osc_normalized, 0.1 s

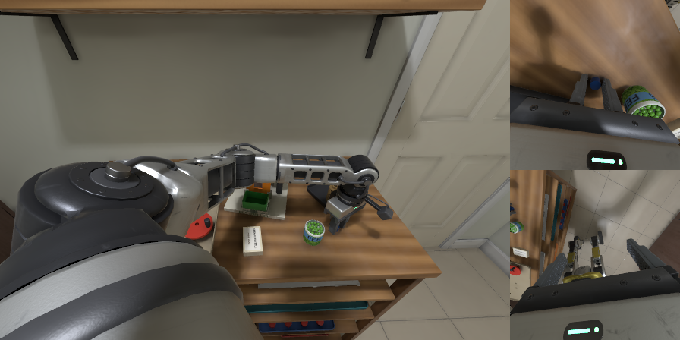R 361 -181 365, 0 0 -100, 0 -100 0, 110. L 503 211 15, -1 0 -100, -99 10 1, 27. Base. Head 53 37. Camera 92 70 498, 48 64 -60, 80 -60 0

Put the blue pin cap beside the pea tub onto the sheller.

[0.000, 0.000, 0.000, 0.000, 0.000, 0.000, -1.00, 0.000, 0.000, 0.000, 0.000, 0.000, 0.000, 0.99, 0.000, 0.000, 0.000, 0.000, 0.000]
